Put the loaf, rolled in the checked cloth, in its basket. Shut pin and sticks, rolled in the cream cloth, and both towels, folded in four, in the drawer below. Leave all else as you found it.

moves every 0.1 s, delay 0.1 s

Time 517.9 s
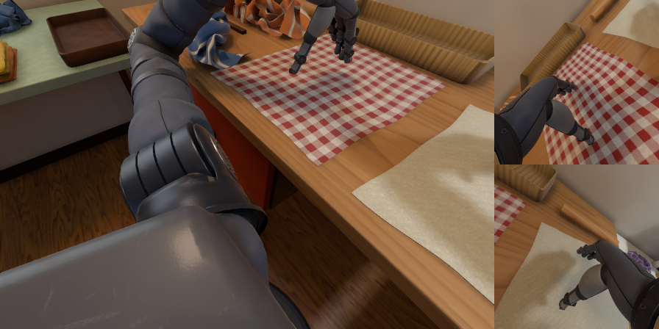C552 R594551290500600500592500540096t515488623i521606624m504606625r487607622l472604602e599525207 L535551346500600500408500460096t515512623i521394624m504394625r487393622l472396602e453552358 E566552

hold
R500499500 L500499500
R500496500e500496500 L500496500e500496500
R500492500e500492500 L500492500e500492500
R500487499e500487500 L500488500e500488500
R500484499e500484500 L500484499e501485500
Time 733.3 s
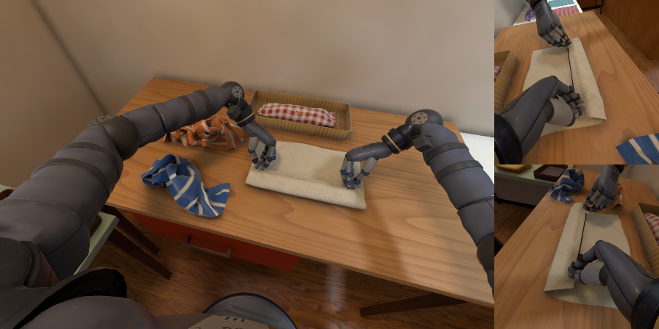C552 R576633330488588455408508539000t517544625i524552626m508553628r488547622l472549609e608593267 L509633347489588455401492509000t517456622i522442625m504443624r487447622l473445609e432580323 E515552

hold
Rt501529486 L499501499
R501500500t500519491i497489495m497491494r499504500l499504500 L498501500t500488495i498510496m500503499r500497500l499497500
R502500500t499506497i498496498m496495496r499506500l499505500 Lt499503500i499501499m500498500r500493500l500493500
R504500500t498489499i499510500m498508497r500515500l500515500 L497501501t498516502i499492500m500491501r501490499l500487500
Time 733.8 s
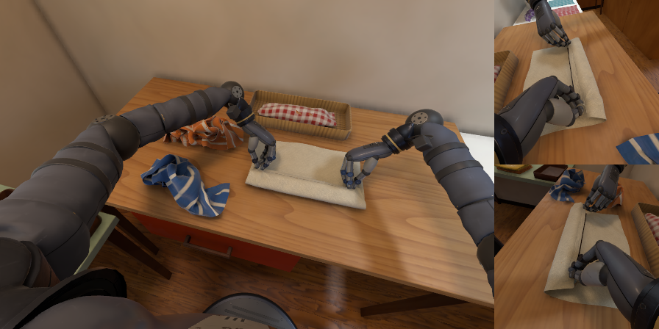C552 R576633330488588455408508539000t516543625i523552626m506553628r488549622l472551609e608593267 L509633347489588455401492509000t517457622i521442625m504443624r487446622l472444609e432580323 E515552

R504500501t499482499i499515499m498512497r500519501l500515500 L496501502t498518502i500490500m500490500r501491499
Rt500481499i498517498m499516498r500513500 Li500490501m500492501r500492500l500493500
R500500500t500490500i499509499m499509499l501507500 Lt500505501i500493501m500497501l500497500
Rt500498500i500502500m500503500 Li500497500
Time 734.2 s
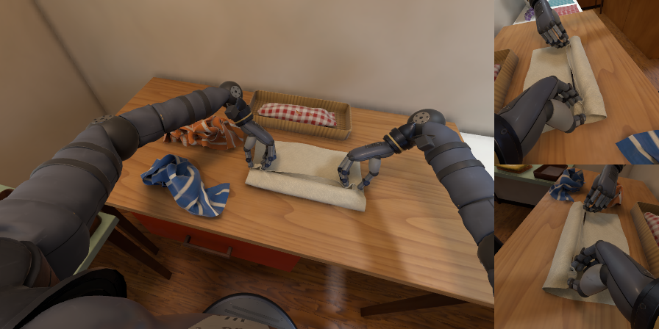C552 R578633330488588455408508539026t515526624i521568625m504567625r487567622l472566609e609592267 L508633348488588455401492510026t515474624i521432625m504432625r488434621l473432609e432580323 E515552

Rt500505501i500502501m500500501r500498500l501500500 Lm500501500
Rt501514498i500497500m500498500l500498500 Li500502500
Rt502522494i499492498m500495499 Li500503500
R500499502t502517494 L501499502t500501500i500501500m500499500r500498500l500498500
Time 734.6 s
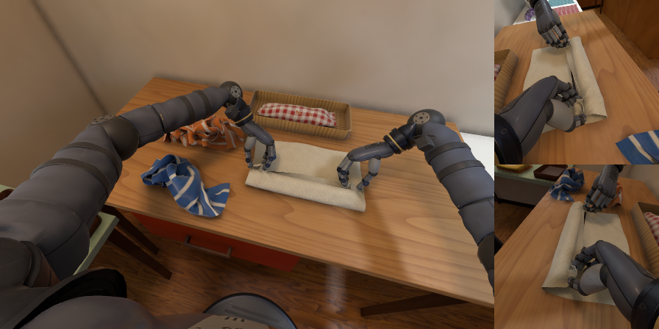C552 R578633330488588455408508539018t515534623i521568625m504567625r487565622l473567609e609592267 L508633348488588455401492510027t515474625i521431625m504433626r487433622l472431609e432580323 E515552

R502496505502501499500t500502499i500498499m500499499r500501500l500502500 L501496505502498500500
R503493509505503497500t499483505i501507502m500506501r500505500l500506500 L502493509506497500500t500504500i500497500m500496500r500496500l500496500
R505491514508505496500t498477505i501509502m500507501r500506500l500507500 L502491514509496499500i500497500e494489502
R506491518511505496500t499481503i500509501m500508501r500507500l500507500 L504491518511495499500t500505500i500496500m500495500r500496500l500496500
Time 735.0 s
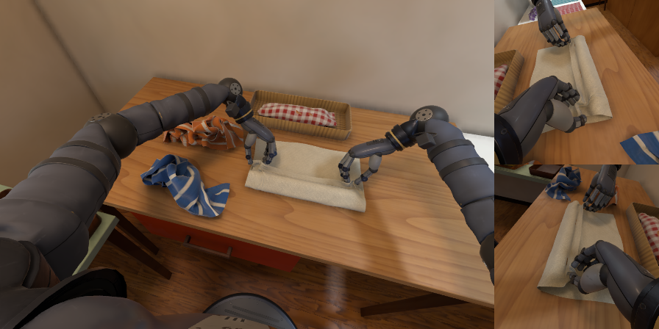C553 R578631333490591459410509542017t516535623i521566625m504568625r487568622l473571609e609591267 L509631351490591459401491506031t515476625i521431625m504430626r487430622l472428609e431579323 E515552

R507493521512506496500 L504493522513494498500t500503500i500497500m500497500l500497500
R507496522512506495500t500494500i500504500m500504500r500504500l500504500 L505495524513494498500t500504500i500496500m500497500r500496500l500496500
R507496523513507496500 L505496525513493497500
R508497524513507496500t500496500i500503500m500503500r500503500l500503500 L505497525513493497500t500503500i500497500m500497500r500497500l500497500
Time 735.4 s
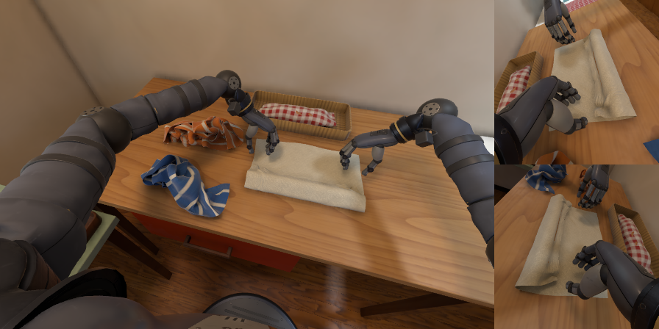C552 R581629343493597476414506551039t515520624i521574625m504574625r487574622l473577609e610590267 L511629361495597476400494496039t515480625i521426625m504426626r487425622l472423609e429576324 E515552

R508498523513507496500 L504498523514493497500i500498500r500498500l500498500
R507500523512505496500t500496500i500503500m500503500r500503500l500503500 L505499523512495498500t500503500i500497500m500497500r500497500l500497500
R508502523509503497500 L504502522508497498500
R508505523506501499500t500497500i500503500m500503500r500503500l500503500 L505505521506499498500t500503500i500497500m500497500r500497500l500497500
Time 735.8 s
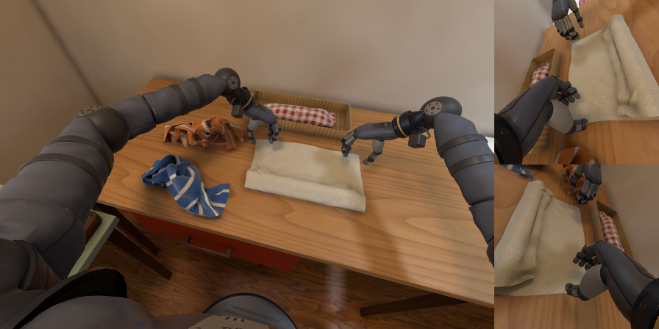C552 R585629353497600494419501559046t515516624i521577625m504577625r487577622l473580609e611590267 L513628372500600493401499487045t515483625i521423625m504423626r487422622l472420609e429575324 E515552

R508507522504500499500 L504508520505500499500
R506508519503500499500t500498500i500502500m500502500r500502500 L504508517504500499500t500502500i500498500m500498500r500498500l500498500
R504506513503500499500 L502506512
R503504508 L501504506502500500500
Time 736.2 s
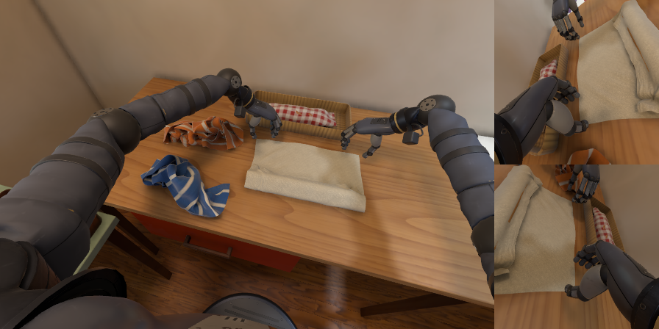C553 R588632362498600499420499559051t515514624i521579625m504580625r487580622l473582609e606589272 L515631380502600499401502486051t514486625i521420625m504420626r487420622l472418609e434577324 E515552

L500502502
hold
L500500500
hold
R499501500 L501501500
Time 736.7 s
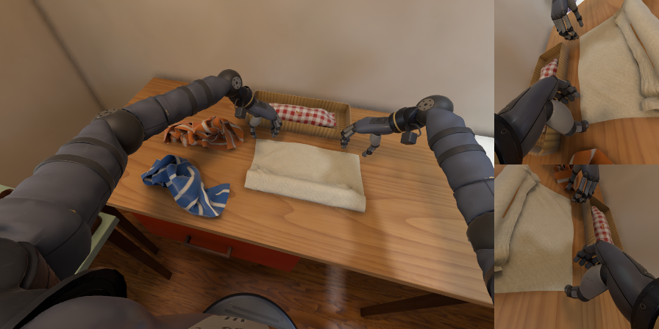C552 R589632364498600501420498559051t515513624i521580625m504580625r487580622l473582609e605588274 L515632381502600500401502486051t514486625i521420625m504420626r487419622l472417609e435577324 E515552

R499503500500499500500 L501503499500501500500e501498501
R498506500500498500500 L502506497500502500500
R497508499500498499500 L502508497500502500500
R497511499500498499500 L502511497499502500500
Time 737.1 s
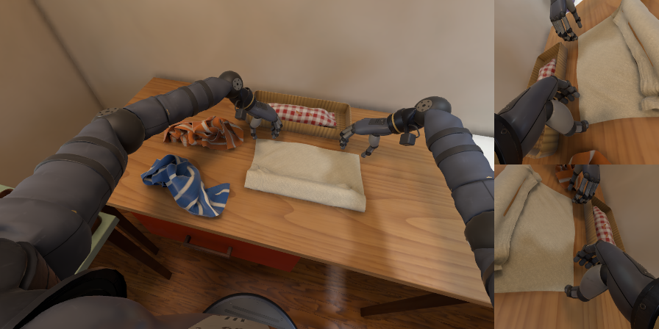C552 R588634364498600501419498558051t515513624i521580625m504580625r487580622l473582609e604588274 L516634380502600500401502488051t514486625i521420625m504420626r487419622l472417609e436577325 E515552

R498513499 L501513498
R499512500500499500500 L500512499500501500500
R500509500 L500509500
R500505500 L500505501
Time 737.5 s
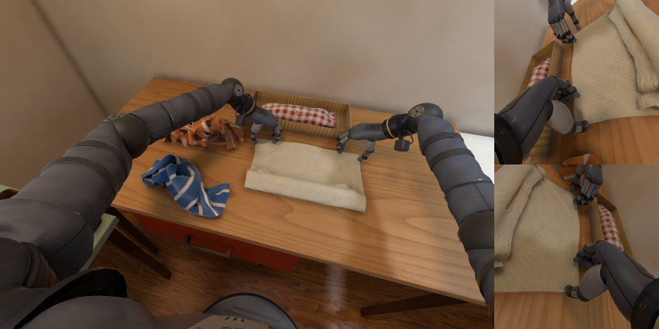C553 R587639364499600501417499556051t515513624i521580625m504580625r487580622l473582609e603590274 L516639380502600500400502490051t514486625i521420625m504420626r487419622l472417609e437579324 E515552

L500502500
hold
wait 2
R500500500
R500501500 L500502500
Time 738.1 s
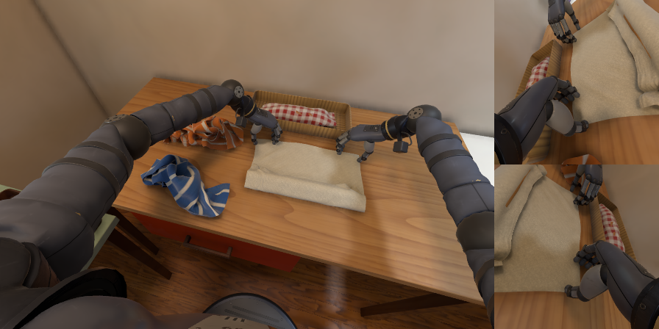C552 R587640364499600501417499556051t515513624i521580625m504580625r487580622l473582609e602590274 L516640380502600500400502490051t514486625i521420625m504420626r487419622l472417609e438580324 E515552

R500502500 L500503500
R500503500 L500503500
R500504500 L500504500m500499500
Lt501501500
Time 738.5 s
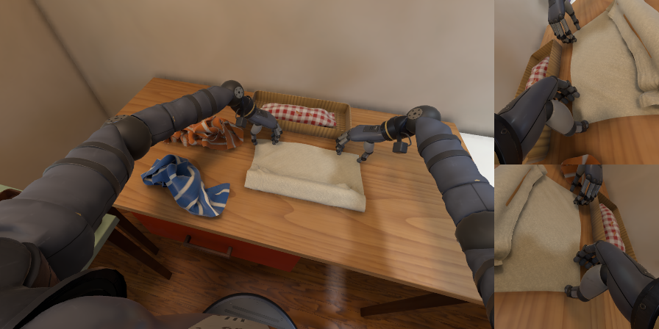C552 R588640364499600501417499556052t515513624i521580625m504580625r487580622l473582609e602590275 L516640380502600500400502490051t514486625i521420625m504420626r487419622l472417609e438580324 E515552

hold
L500504500
R500504500t501505500i500498500m500499500r500495500l499494500 Lt501496500i500502500m500501500r500506500l500506500
Rt501516498i500492499m500496499 Lt501485498i500507499m500504499
R499504501t502527495i500487498m500493499 L501504500t502475495i500512498m500507498
Rt502525495i500488498m500492499r500496500l500497500 L502504500t502475494i500512498m500508498r500503500l500503500
